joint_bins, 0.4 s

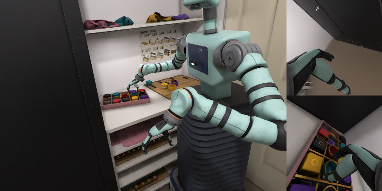R joints -12 52 5 119 49 -81 68, 371 -456 76, 0 -1 -100, 90 -43 0, 51, tips 13 8 105, 18 71 105, 4 73 105. L joints 10 55 -7 130 68 -98 69, 417 310 163, 0 0 -100, -100 0 0, 81, tips 13 10 103, 18 -89 104, 3 -90 105. Torso joints 269. Base. Camera 554 799 590, -18 -90 -40, -97 24 -9

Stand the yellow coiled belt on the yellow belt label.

122 146 124 126 150 170 69 177 128 128 128 128 128 128 128 128 129 128 128 128 128 128 128 128 255 128 128 128 128 128 128 128 128 128 128 128 128 128
